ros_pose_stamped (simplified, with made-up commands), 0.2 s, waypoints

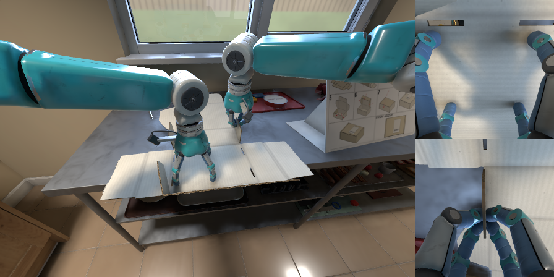R 546 -162 69, 19 -15 -97, 73 68 4, 2, tips 0 -8 122, 8 0 122, 0 8 123, -7 0 123. L 424 -5 14, 0 -1 -100, 71 71 0, 118, tips 0 66 123, 67 0 123, 0 -66 123, -66 0 123. Base. Head -7 39. Camera 160 -10 325, 77 -10 -63, -13 -99 0
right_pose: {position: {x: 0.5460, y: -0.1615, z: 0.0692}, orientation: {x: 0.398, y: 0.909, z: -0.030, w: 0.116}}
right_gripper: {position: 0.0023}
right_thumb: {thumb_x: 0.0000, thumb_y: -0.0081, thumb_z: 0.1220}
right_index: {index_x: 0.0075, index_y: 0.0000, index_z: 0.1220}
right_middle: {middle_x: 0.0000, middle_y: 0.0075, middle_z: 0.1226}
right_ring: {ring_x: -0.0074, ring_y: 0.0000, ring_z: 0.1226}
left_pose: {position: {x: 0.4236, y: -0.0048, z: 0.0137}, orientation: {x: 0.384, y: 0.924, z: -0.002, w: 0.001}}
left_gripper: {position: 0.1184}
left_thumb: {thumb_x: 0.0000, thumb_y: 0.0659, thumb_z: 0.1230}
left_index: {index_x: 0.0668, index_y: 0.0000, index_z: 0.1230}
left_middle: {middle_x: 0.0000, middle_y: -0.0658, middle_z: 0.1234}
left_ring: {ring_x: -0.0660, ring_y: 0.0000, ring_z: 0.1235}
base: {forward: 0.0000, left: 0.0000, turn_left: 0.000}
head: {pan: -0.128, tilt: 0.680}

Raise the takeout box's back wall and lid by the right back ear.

right_pose: {position: {x: 0.5282, y: -0.1551, z: 0.0739}, orientation: {x: 0.437, y: 0.888, z: -0.068, w: 0.128}}
right_gripper: {position: 0.0000}
right_thumb: {thumb_x: 0.0000, thumb_y: 0.0070, thumb_z: 0.1117}
right_index: {index_x: -0.0145, index_y: 0.0000, index_z: 0.1057}
right_middle: {middle_x: 0.0000, middle_y: -0.0176, middle_z: 0.1042}
right_ring: {ring_x: 0.0176, ring_y: 0.0000, ring_z: 0.1042}
left_pose: {position: {x: 0.4232, y: -0.0031, z: -0.0016}, orientation: {x: 0.379, y: 0.925, z: 0.002, w: 0.001}}
left_gripper: {position: 0.1031}
left_thumb: {thumb_x: 0.0000, thumb_y: 0.0632, thumb_z: 0.1234}
left_index: {index_x: 0.0565, index_y: 0.0000, index_z: 0.1258}
left_middle: {middle_x: 0.0000, middle_y: -0.0581, middle_z: 0.1256}
left_ring: {ring_x: -0.0634, ring_y: 0.0000, ring_z: 0.1248}
